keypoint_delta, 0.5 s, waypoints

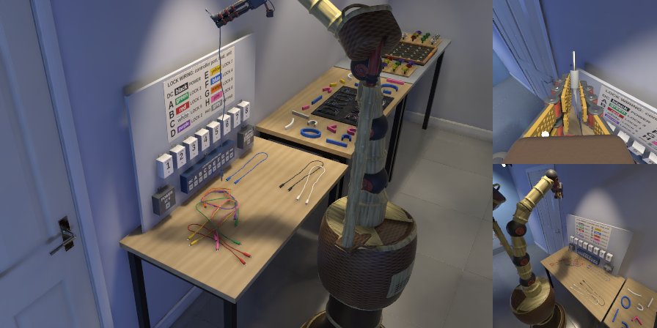R -91 525 1786, -85 51 -13, -14 1 99, 12. Base. Camera 1453, 1 54 84, 100 -1 0

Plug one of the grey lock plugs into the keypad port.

R497452512498498512501498487 B501499500
